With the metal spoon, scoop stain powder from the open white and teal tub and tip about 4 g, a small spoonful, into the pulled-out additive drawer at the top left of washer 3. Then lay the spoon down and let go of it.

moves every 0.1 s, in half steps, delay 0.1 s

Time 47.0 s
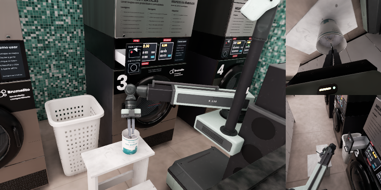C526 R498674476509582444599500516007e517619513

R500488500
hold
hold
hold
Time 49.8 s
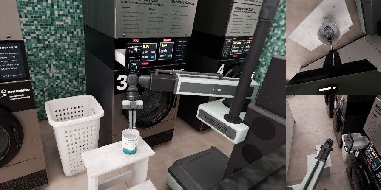C526 R499661474507588453599501517007e519602506

R499506497507500500500
R500514493515500502500
R502520489521500503500
R504524486527500505500
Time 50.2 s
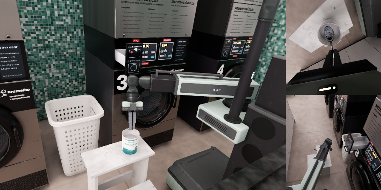C526 R499664473506592462599500517007e520602500

R502522485532500505500
R502518485532500505500
R501514487532500505500
R500512488532500505500
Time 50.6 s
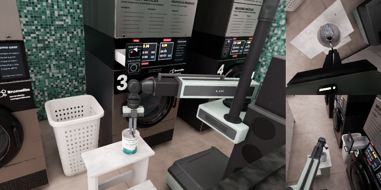C526 R500668469502599485599500517007e522602484

R502506489530500504500
R502500489530500504500
R502496489532500505500
R502492489532498505500
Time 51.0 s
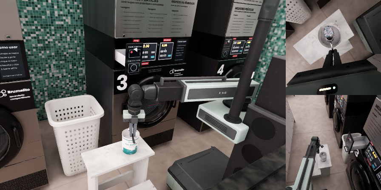C526 R500669467499600509599500516007e524602469

R502490492527498505500
R501490494521500503500
R500492496513500501500
hold
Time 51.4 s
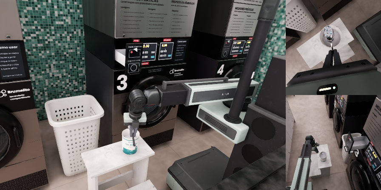C526 R500667466496597525599500517007e526602458

hold
hold
hold
R500500500
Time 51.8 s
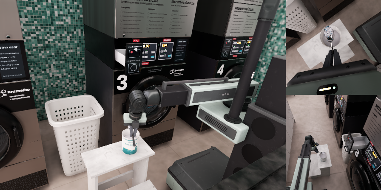C526 R500667466496597526598499517007e526602458

R501504498493502500500
R501508498485502498500
R500510500476500497500
R500510500468500495500
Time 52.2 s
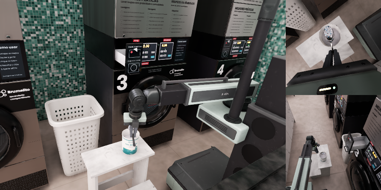C526 R500668465498599515599500517007e525602464

R500506500464500494500
R499502502465500496500
R500494504465502496500
R501488505464502494500
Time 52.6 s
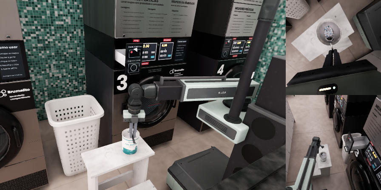C526 R500669466502599488599500516007e523602480

R500484507466500494500
R499480509466498494500
R499474509465500496500
R499470509465500496500
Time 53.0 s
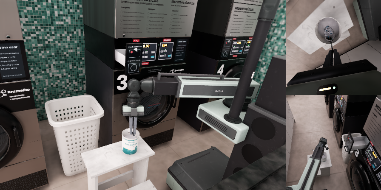C526 R500664468506592462599501516007e521602496

R499472509473500495500
R498478508481500496500
R500486504489500498500
hold
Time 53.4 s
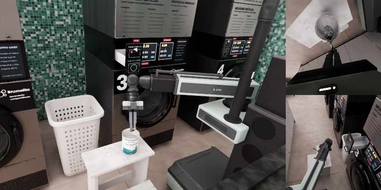C526 R500659469508585448599500516007e519602505

hold
hold
hold
hold
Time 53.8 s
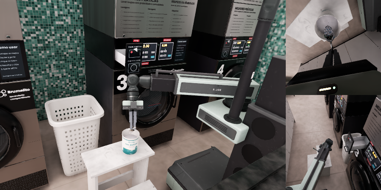C526 R500659469508585448599501516007e520602505

hold
hold
hold
hold
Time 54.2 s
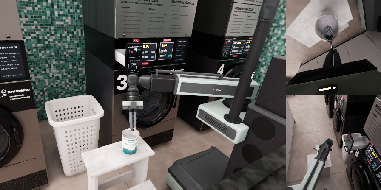C526 R500659469508585448599501516007e520602505

hold
hold
hold
hold
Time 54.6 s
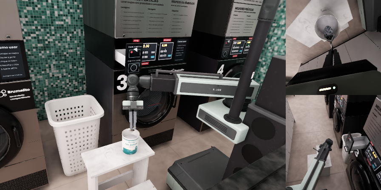C526 R500659469508585448599501516007e520602505

R499510497509500501500
R501520494520500502500
R501528491527498505500
R501530491532498505500
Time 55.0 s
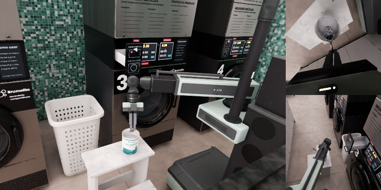C526 R500663468507591459599500517007e520602498

R501528491535500504500
R502522492535500504500
R501518494534500506500
R500512496534500506500
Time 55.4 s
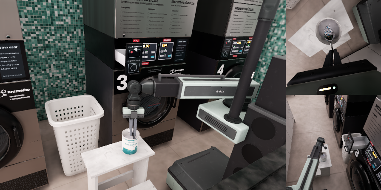C526 R500668466503599484599500517007e523602482

R500506496532500505500
R500500496532500505500
R501496498535500504500
R500492500534500506500
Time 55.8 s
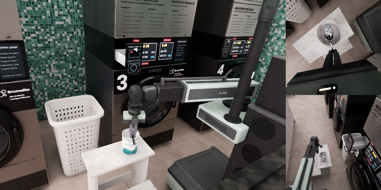C526 R500669465499600510599500517007e525602467

R499490502527500505500
R499488502521500503500
R500492500
R502496501504500500500
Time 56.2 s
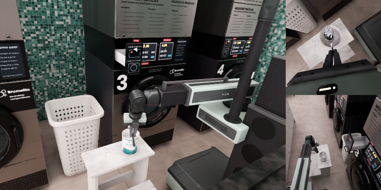C526 R500667466496597525599500517007e526602458

hold
hold
hold
hold
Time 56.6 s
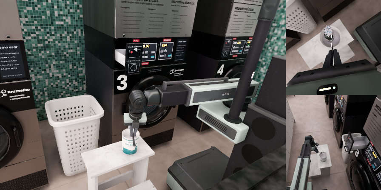C526 R500667466496596526599500517007e526602458

hold
R500496500
R500490500e500490500
R500482500e500482500
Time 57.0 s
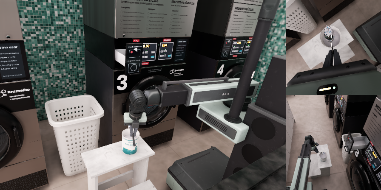C526 R500666466496596526599500517007e526601458

R500474500e500474500
R500468500e500468500
R500462500e500464500
R500458500e500460500
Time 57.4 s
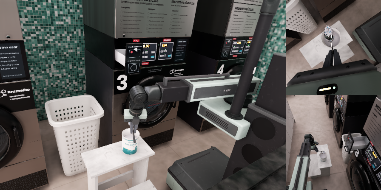C526 R500659466496596526599500517007e526594458

R500452500e499458497
R500446500e501458494
R500444500e500456496
R500446500e499458497
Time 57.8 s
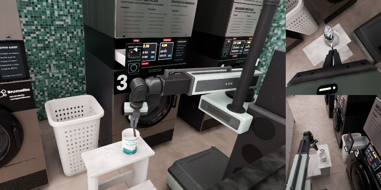C526 R500649466496596527599500517007e526584457

R500446500e500458500
R500444500e501458498
R500446500e500458500
R500448500e500458500
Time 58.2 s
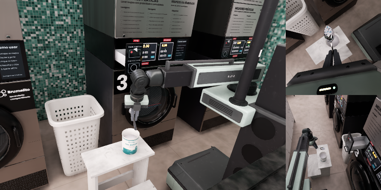C526 R500639466496596527599500517007e526574457

R500444500e501458498
R500444500e499456497
R500444500e501458498
R500448500e500458500
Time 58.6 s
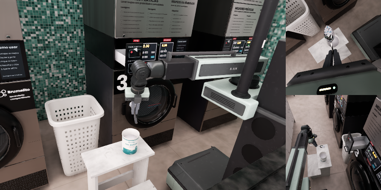C526 R500629466496596528599500517007e526564457

R500446500e500458500
R500446500e500458500
R500444500e501458498
R500444500e501458498
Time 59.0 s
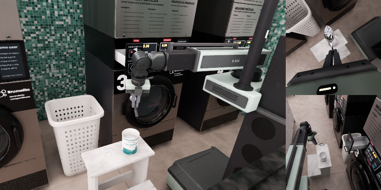C526 R500619466496596528599500517007e526554457

R500446500e500456500
R500446500e500458500
R500446500e500458500
R500444500e500456500
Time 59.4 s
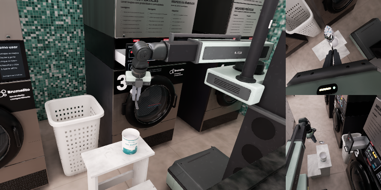C526 R500609466496596527599500517007e526544457

R500446500e500458500
R500446500e500456500
R500446500e500458500
R500446500e500458500
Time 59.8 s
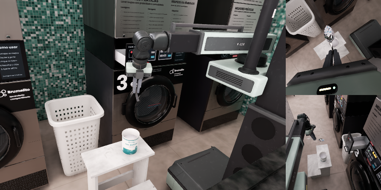C526 R500599466496596527599500517007e526534457

R500446500e500458500
R500446500e500458500
R500446500e500456500
R500444500e500458500
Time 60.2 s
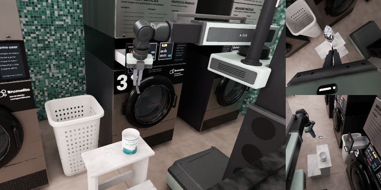C526 R500589466496596527599500517007e526524457

R500446500e500456500
R500446500e500458500
R500446500e500456500
R502446501e500458500
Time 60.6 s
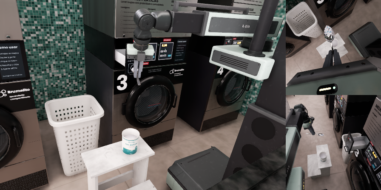C526 R500579466496596527599500517007e526514457

R502450501e501458503
R499456502e499456506
R499464502e499462506
R500476500e499476502
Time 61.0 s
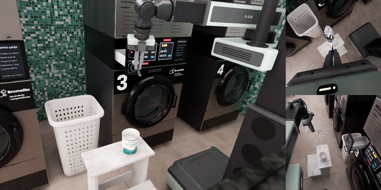C526 R500570466496597526599500517007e526505458

R500484500e500484500
R500490500e500490500
hold
hold
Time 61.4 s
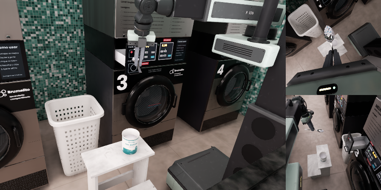C526 R500567466496596526599500517007e526503458

R485500517500506500500
R468500534499514502500
R452500553498522503500
R443500564500526504500
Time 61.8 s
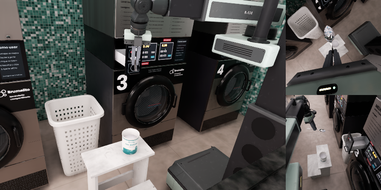C526 R494568473497597525600501506007e519503464

R439498571502528504500
R438498572502528504500
R440498573501528505500
R442498573501526505500
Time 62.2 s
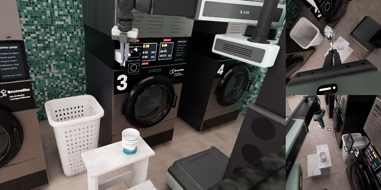C526 R480568488501597526599503485007e504503477

R442498573501526505500
R442498573502524504500
R443498575502522504500
R443498575502522504500
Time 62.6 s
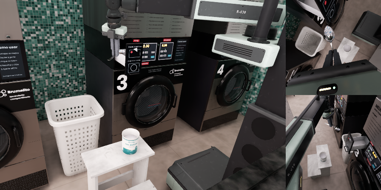C526 R467567505503596526594506466007e490503490

R445498576502522504500
R446498575502522504500
R446498575502524504500
R448498574502526504500
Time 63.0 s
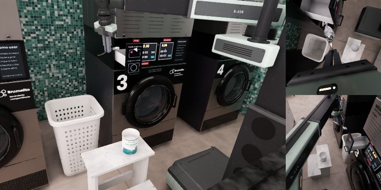C526 R455567522506596527586509450007e476503505

R457498568502528504500
R472498558502532504500
R500498558502534504500
R526498562502532504500
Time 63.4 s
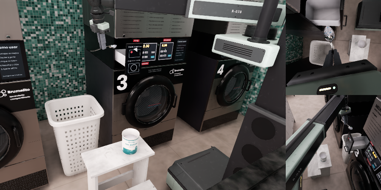C526 R449567536510596526571512431007e467503518

R546498567503530502500
R555498568502530501500
R549498558502524501500
R538498542503516499500
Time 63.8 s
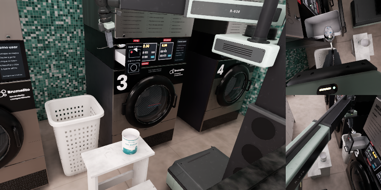C526 R459567550514596525555514417007e475503531

R522498522501508498500
hold
hold
hold
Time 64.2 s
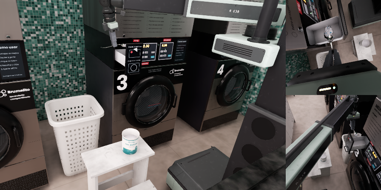C526 R462567553515596525552514415007e477503534

hold
hold
R498506499495500509500
R497510498489500519500
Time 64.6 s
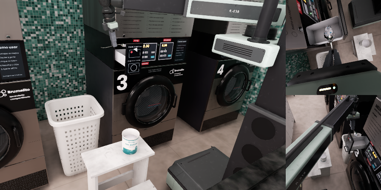C526 R462567553513596523551514415007e478503534

R497510498485500526500
R497508498482500529500
R500504500481502531500
R502498501481502531500
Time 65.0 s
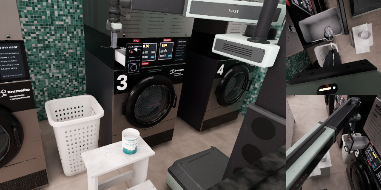C526 R461569553492599511548513413007e491503541

R505492503483500532500
R507486504484500530500
R509484505484500527500
R509482505485500526500
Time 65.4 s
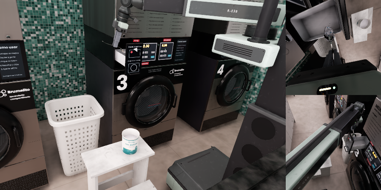C526 R463567553470595498545512411007e507503549

R510478506486500524500
R512476507487500522500
R512474507487500522500
R512472507487500522500
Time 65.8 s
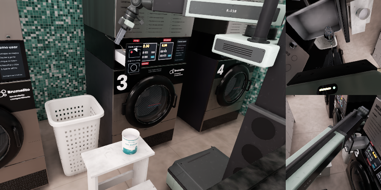C526 R465562555453588488543510410007e520503555

R512468507487500522500
R514466508487500522500
R515464509487500522500
R515460509487500522500
